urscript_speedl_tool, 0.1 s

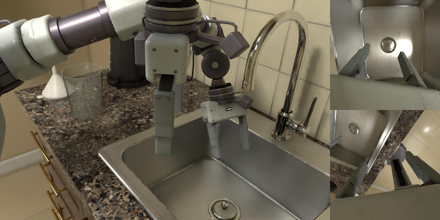R 9 232 363, 0 100 0, -15 0 -99, 104. L 177 475 608, 21 90 -39, -94 7 -33, 75. Camera 1397, 0 50 86, 100 0 0

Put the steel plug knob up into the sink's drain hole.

halt
